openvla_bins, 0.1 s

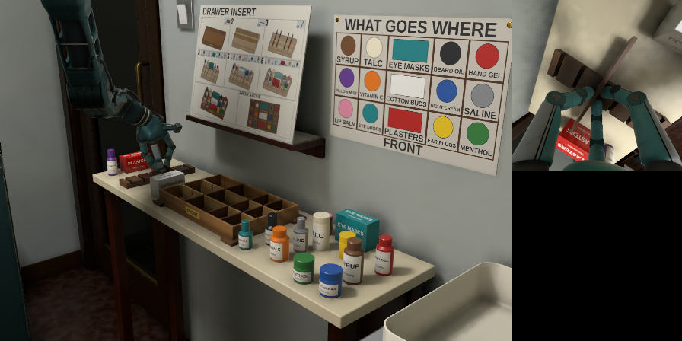R -283 -15 1613, 20 88 44, -75 42 -51, 13, tips 0 -14 152, 13 7 152, -13 7 152. Base. Camera 1335, -1 -95 -31

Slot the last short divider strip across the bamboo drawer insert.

128 128 128 128 128 128 0 128 129 128 127 128 128 129 127 128 128 128 128
